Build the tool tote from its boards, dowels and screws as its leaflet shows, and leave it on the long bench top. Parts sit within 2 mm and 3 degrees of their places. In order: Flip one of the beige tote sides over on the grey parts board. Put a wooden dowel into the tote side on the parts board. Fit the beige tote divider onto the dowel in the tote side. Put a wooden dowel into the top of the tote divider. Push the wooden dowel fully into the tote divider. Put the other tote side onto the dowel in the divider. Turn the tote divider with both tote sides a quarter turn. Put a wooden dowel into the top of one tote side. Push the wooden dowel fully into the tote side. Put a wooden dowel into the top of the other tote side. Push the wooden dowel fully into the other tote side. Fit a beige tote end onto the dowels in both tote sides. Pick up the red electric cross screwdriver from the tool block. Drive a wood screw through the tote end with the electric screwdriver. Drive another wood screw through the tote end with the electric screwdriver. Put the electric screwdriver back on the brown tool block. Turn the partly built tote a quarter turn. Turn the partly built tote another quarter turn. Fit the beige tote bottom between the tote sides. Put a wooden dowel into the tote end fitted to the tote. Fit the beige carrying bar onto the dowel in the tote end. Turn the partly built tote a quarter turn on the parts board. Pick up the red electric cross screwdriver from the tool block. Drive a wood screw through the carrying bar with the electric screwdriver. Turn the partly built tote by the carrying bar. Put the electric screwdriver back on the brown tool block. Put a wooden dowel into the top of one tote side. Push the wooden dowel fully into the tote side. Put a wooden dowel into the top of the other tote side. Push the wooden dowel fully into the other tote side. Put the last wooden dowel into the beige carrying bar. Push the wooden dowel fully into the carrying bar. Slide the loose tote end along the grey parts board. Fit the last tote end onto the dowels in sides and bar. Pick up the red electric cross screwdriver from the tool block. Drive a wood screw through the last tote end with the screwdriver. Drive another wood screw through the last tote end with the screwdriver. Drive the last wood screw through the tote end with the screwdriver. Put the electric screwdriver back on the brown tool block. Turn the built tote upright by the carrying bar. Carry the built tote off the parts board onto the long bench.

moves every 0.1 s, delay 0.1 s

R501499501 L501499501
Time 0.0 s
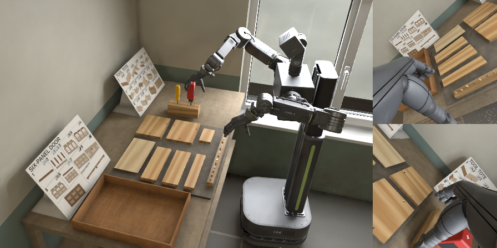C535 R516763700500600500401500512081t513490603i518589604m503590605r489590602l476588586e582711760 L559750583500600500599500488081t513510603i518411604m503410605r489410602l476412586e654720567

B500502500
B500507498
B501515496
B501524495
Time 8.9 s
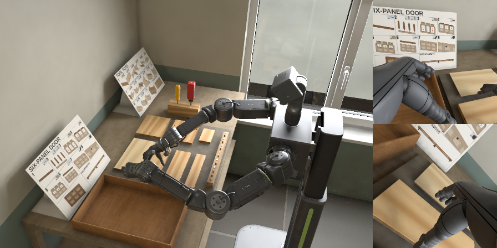C535 R463811603500600500404500528081t513490603i518589604m503590605r489590602l476588586e550753636 L449777556517570569598496480081t513510603i518411604m503410605r489410602l476412586e531764490

hold
L502499501
L502500501
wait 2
L502499500500500501500
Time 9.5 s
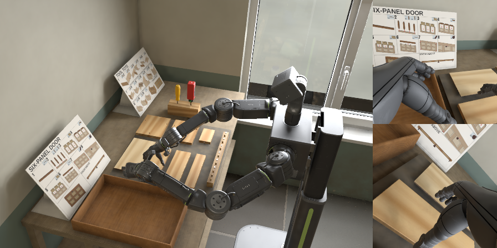C535 R463811603500600500404500528081t513490603i518589604m503590605r489590602l476588586e550753636 L449778556517570569598496480081t513510603i518411604m503410605r489410602l476412586e531764490

hold
hold
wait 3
L502499502
L503498502
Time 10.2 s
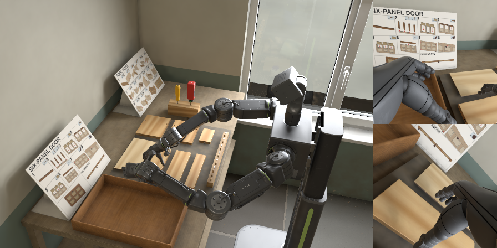C535 R463811603500600500404500528081t513490603i518589604m503590605r489590602l476588586e550753636 L449778556516571569598497480081t513510603i518411604m503410605r489410602l476412586e532764490

hold
hold
hold
R502502501
R502505501e500510497
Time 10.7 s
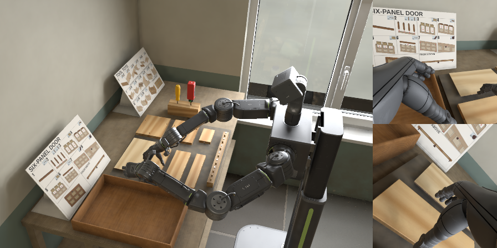C535 R463811603500600500404500528081t513490603i518589604m503590605r489590602l476588586e550753636 L449777556516571569598497480081t513510603i518411604m503410605r489410602l476412586e532764489

R501510500e501516494
R501514500e501520493
R501517500e502520492
R502518500
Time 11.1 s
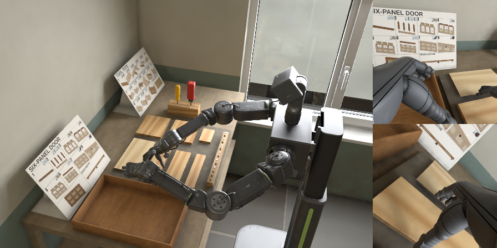C535 R463814603500600500404500528081t513490603i518589604m503590605r489590602l476588586e550757636 L449777556516571569598497480081t513510603i518411604m503410605r489410602l476412586e532764489

R502514500
R502510500500499500500
R501505500
hold
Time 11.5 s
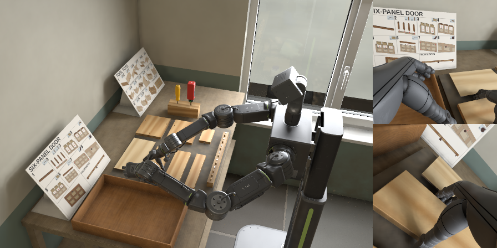C535 R463820603500600500404500527081t513490603i518589604m503590605r489590602l476588586e551762634 L449777556516571569598497480081t513510603i518411604m503410605r489410602l476412586e532764489

hold
hold
Rt500502501i500498501m500497500r500497500l500498501
Rt500508501i500492501m500492500r500492500l500494503
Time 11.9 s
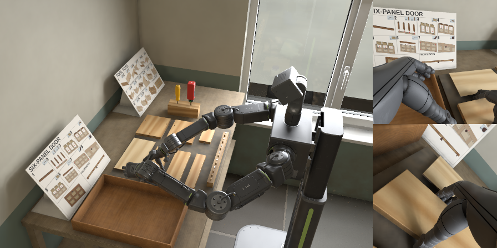C535 R463820603500600500404500527081t513490603i518589604m503589605r489590602l476588586e551762633 L449777556516571569598497480081t513510603i518411604m503410605r489410602l476412586e532764490

Rt500508502i500493502m500499500r500495500l500496502
Rt500524503i500490502m500495501
Rt502547498i499478503m500489501r500494501
Rt504560490i499467502m500483501r500490501
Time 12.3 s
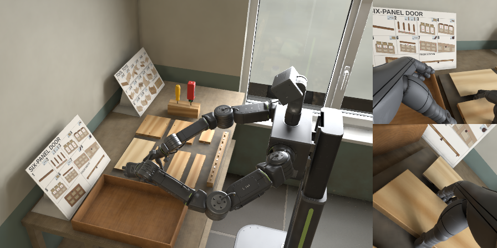C535 R463820602500600500404500527077t513496605i518586605m503586605r489585602l476583588e551762634 L449777556516571569598497480081t513510603i518411604m503410605r489410602l476412586e532764490

R502500501t503558489i499466502
Rt503559487i499461500m501479499r501489501l500497502
hold
hold
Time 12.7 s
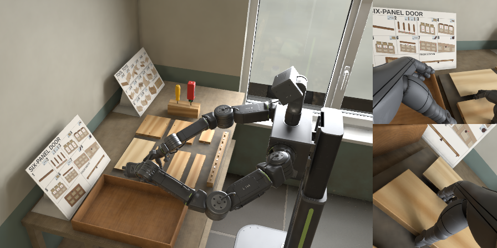C535 R463820603500600500404500527075t513498605i517586605m503585606r489585602l476582589e551762634 L449777556516571569598497480081t513510603i518411604m503410605r489410602l476412586e532764490

R502497501 L501499501501500500500
R502492501 L501499500503500499500
R502484502497500501500 L501500500507500499500
R503476502494500502500 L501500499510501498500
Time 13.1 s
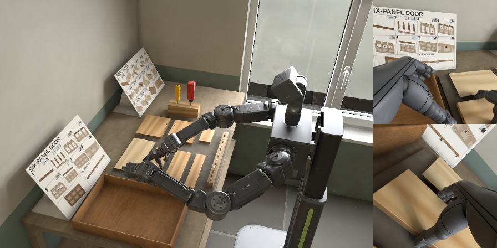C535 R463819603500600500404500527075t514498605i517585605m503585606r489584602l476580590e551762634 L449777556517569570598497480081t513510603i518411604m503410605r489410602l476412586e532764490

R503470503489500503500 L502500499513501498500
R503467504485501504500 L502500500514501497500
R503467505482501505500t501560487m500481499 L501501500515501497500
R503468506479500506500 L501501500515501497500
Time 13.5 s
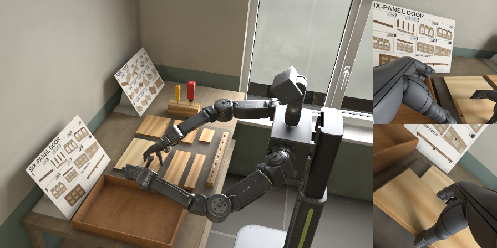C535 R463810603496599487404500528075t514497605i517585605m503584606r489584602l476580590e551758642 L449778556519557580598497478081t513510603i518411604m503410605r489410602l476412586e533767490

R503469506478500506500 L501502499515501497500
R503471507477500506500 L501501499515501497500
R504471507477500506500 L501501499516501497500
R504472507478500506500 L501501500516501497500
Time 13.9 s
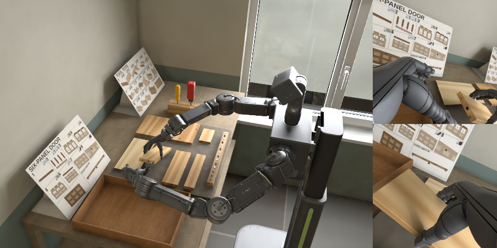C535 R463799604489592462404500528075t513498605i517585605m503585606r489584602l476580590e554757655 L449778556523541588597497477081t513510603i518411604m503410605r489410602l476412586e533772491

R504473508478500507500 L501501501516501497500
R504475508478500507500 L501501500515501497500
R504477508477500506500t500559487i501463500r500489501 L501502500515501497500
R504478509477500506500 L502501500515501498500
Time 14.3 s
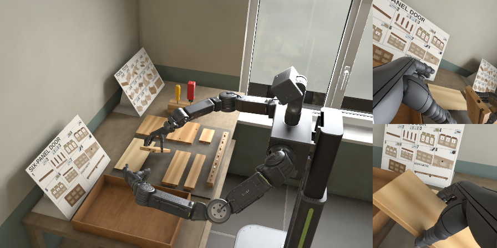C535 R464790606482578440404500528075t513498605i517585605m503585606r489584602l476580590e559759665 L449778556525523594597498475081t513510603i518411604m503410605r489410602l476412586e534777494

R504480509477500506500 L502502503515501497500
R504482509478500507500 L503502507514501498500
R504485509478500506500 L506503517511501498500
R504487509478500506500 L509504526508501499500
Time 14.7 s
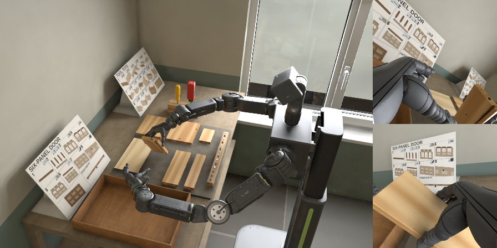C535 R464783607478560423404500528075t510497605i518584606m503585606r489585602l476580590e563764671 L449778556527508596596499473081t513510603i518411604m503410605r489410602l476412586e534781497

R504489508477500506500t505560487 L513506538e503513509
R504488509477500507500 L515507546e503512510
R504487508477500507500 L516508551e502512512
R504486509478500507500 L517508553e501512515
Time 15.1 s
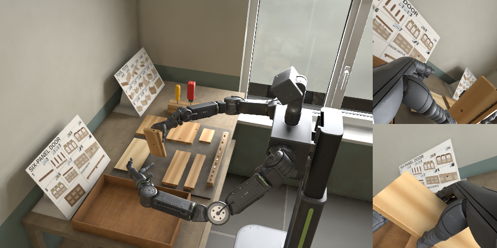C535 R465778610474532409404500528075t510497605i518584606m503585606r489585602l476580590e567771674 L453780570527501596596500473081t513510603i518411604m503410605r489410602l476412586e535786500

R504486508479501506500t506560487r500488502 L517508553
R504486507481501505500 L517508553
R503488505485500504500t507559487i498464499 L516507550
R503491503489500503500 L514507545
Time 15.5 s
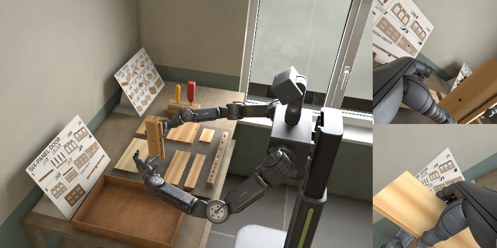C535 R466773613472508404404500528075t511497605i518585605m503585606r489585602l476580590e570780673 L458784588527501596596500473081t513510603i518411604m503410605r489410602l476412586e536790505

R502495502 L511505534
L509503524
L506501513
hold
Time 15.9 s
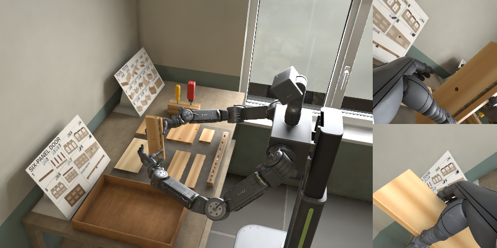C535 R466771614472501404404500528075t514498605i516585605m502584606r489584603l476580590e571784670 L462786599527501596596500473081t513510603i518411604m503410605r489410602l476412586e535793511

hold
Rt502559487i500463499r501490501
hold
hold
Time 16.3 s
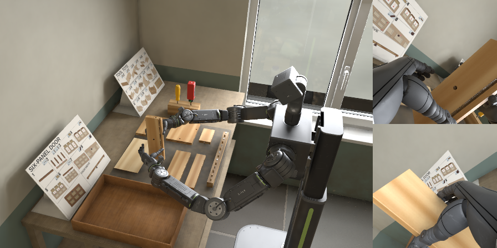C535 R466771613472501404404500528074t514498605i516585605m502584606r489584603l476580590e571784670 L462786600527501596596500473081t513510603i518411604m503410605r489410602l476412586e535793511

hold
R502498499t501559488i501463500
L501499499
hold
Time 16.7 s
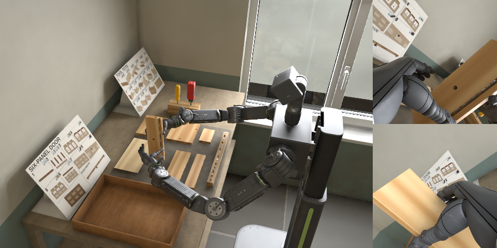C535 R466771613472501404404500528075t513498605i517585605m502585606r489584603l476580590e571784670 L462786600527501596596500473081t513510603i518411604m503410605r489410602l476412586e535793511

hold
hold
L502499502500500499500
L503499505
L504499510499500499500
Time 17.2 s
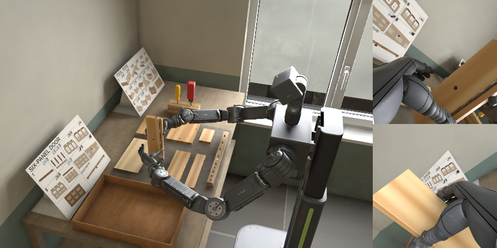C535 R466771613472501404404500528075t512497605i518585605m503584606r489584603l476580590e571784670 L462786600527501596596500473081t513510603i518411604m503410605r489410602l476412586e535793511

L505499514499500499500
L506499517499500498500
L506499519
L506499518e495495508
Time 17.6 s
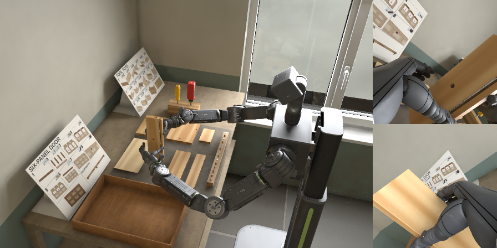C535 R466771613472501404404500528075t512497605i518585605m503584606r489584603l476580590e571784670 L463786604528501596596498472081t513510603i518411604m503410605r489410602l476412586e535793513

L506499516e496496508
L505499511e497497506
L504499508e498499506
Le498500505
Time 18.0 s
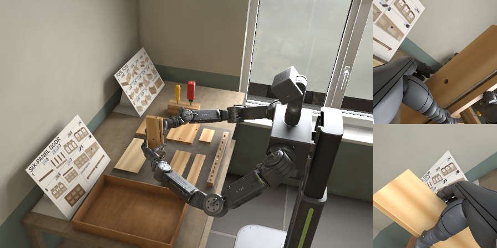C535 R466771613472501404404500528075t512497605i518585605m503584606r489584603l476580590e571784670 L465786610528501596596497472081t513510603i518411604m503410605r489410602l476412586e534792515

L502499502
hold
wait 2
Rt502558488i499463499m501481498r501489501 Lt500495501i500505501m500506500r500506500l500504502
Lt500489501i500511501m500511500r500511500l500508504
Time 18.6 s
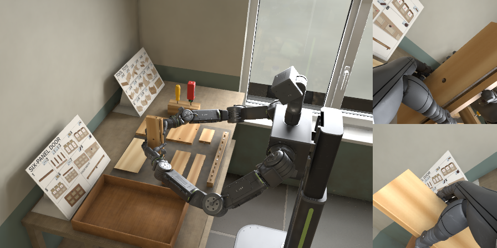C535 R466771613472501404404500528075t512497605i518585605m503584606r489584603l476580590e571784670 L465786611528501596596497473081t513510603i518411604m503410605r489410602l476412586e533792515

Lt500484503i500509502m500506500r500506500l500504502
Lt501462501i499518503m500509500r500504501l500503501
Lt503440492i499529502m500514500r500508501
Lt504437488i499534501m500517500
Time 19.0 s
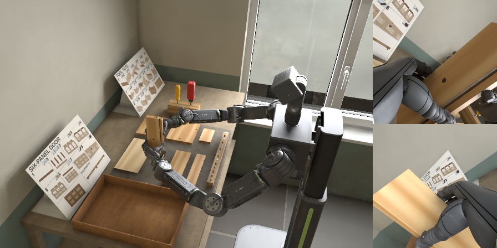C535 R466771613472501404404500528075t512497605i517584605m503584605r489584602l476580590e571784670 L465786611528501596596497472076t512505605i518416605m503416605r489416602l476418589e533792515

Lt505439486i499536499m500520499l500501501
Lr501510501
hold
hold
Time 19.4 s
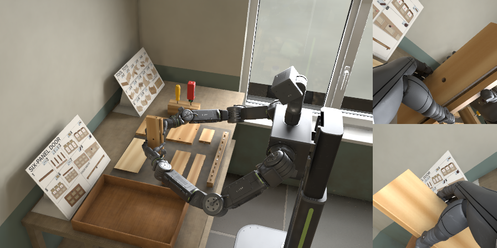C535 R466771613472501404404500528075t511497605i517584605m503584605r489585602l476580590e571784670 L465786611528501596596497472074t512503605i517416605m503416605r489415602l476420590e534792515

Rt501531500i500481502m501490500r500494501
Rt499500500i500499500m500499500r500500501
Rt500499500i500501500m500501500r500501500l500501500
R503499499t500499500i500501500m500501500r500501500l500502499
Rt500499500i500501500m500502500r500502500l500502499
Rt500499500m500502500r500502500l500503499
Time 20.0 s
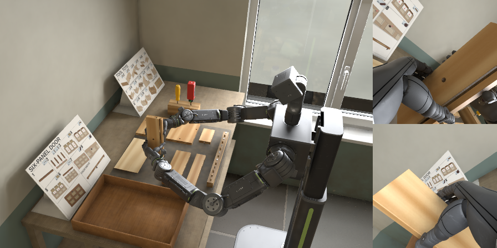C535 R466771613472501404404500528081t511494605i517588604m503587605r489587602l476580590e571784670 L465786611528501596596498472075t512503605i517416605m503416605r490415602l476420590e534792515

Rt500498499i500501500m500502500r500502500l500504498
hold
Ri500499501
Ri500497501
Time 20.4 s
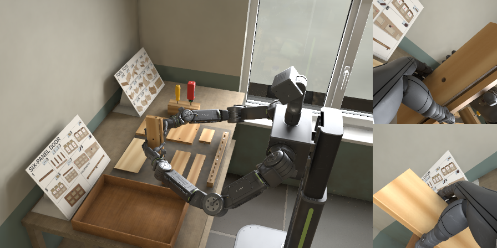C535 R466771613472501404404500528081t511493604i517591603m503589605r489589602l476584588e571784671 L465786611528501596596497472074t513503605i517416605m503416605r489415602l476420590e534792515

hold
Ri500497501
hold
Ri501497501
hold
Ri501497501
Ri500497501
hold
Ri500496501
hold
Ri500495501
Ri500494501
Ri500493502 Lm501520499r500511501
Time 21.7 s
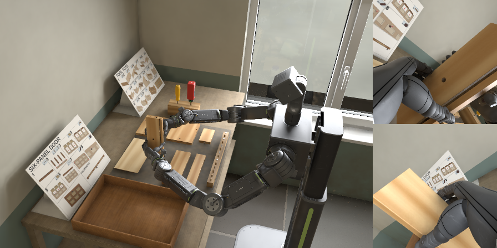C535 R466771613472501404404500528081t511492604i517588604m503589605r489589602l476584588e571784671 L465786611528501596596498472074t512503605i517416605m503416605r490415602l476420590e534792515

Ri500493502
Ri500492502
Ri499491502
Ri499490502
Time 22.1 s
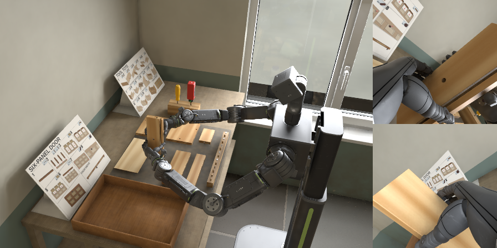C535 R466771613472501404404500528081t511492604i517586605m503589605r489589602l476584588e571784671 L465786611528501596596498472075t512503605i517416605m504416605r489415602l476420590e534792515

hold
R502499499i500491502
hold
hold
hold
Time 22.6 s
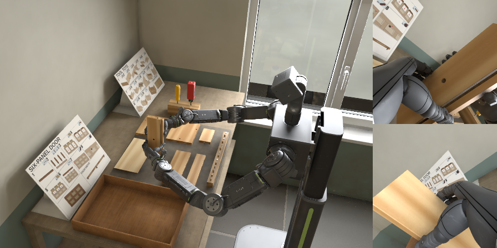C535 R466771613472501404404500528081t511492603i517583606m503589605r489589602l476584588e571784670 L465786611528501596596498472075t510503605i518417606m504416605r489415602l476420590e534792515

Rt500501501 Lt508440486i499534499
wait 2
Rt501502500
Lt509439486m499519499
Rt500502500
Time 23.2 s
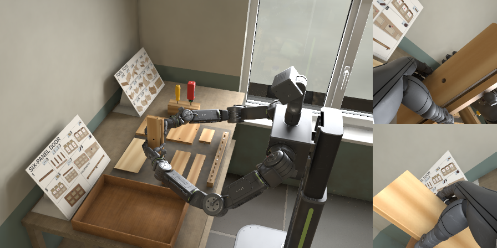C535 R466771613472501404404500528081t511492604i517583606m503589605r489589602l476584588e571784670 L465786611528501596596498472074t511504605i518417606m504416605r489416602l476420590e534792515

Rt500502501
Rt500503501
Rt500504501 L500498500499500499500
hold
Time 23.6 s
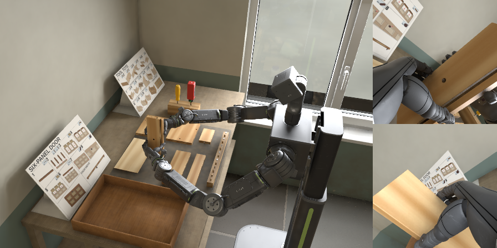C535 R466771613472501404404500528081t512492604i517584605m503589605r489589602l476584588e571784670 L465786611528501596596498472074t512504605i517417606m503417605r489416602l476420590e534792515

Rt500504501
Rt499504501
Rt499504501
Rt499505501
hold
Rt499505501
Rt499505501
hold
R503499501
R504499506t499506501
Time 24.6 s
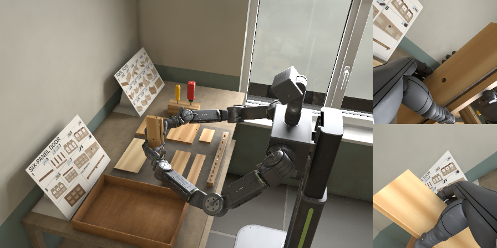C535 R466771613472501404404500528080t512494604i517585605m503589605r489589602l476584588e571784670 L465786611528502596596498472074t512504605i517417606m503417605r489416602l476420590e533792515

R507499515
R510498527t499506501
R514497540
R517495551 L501499499500500499500
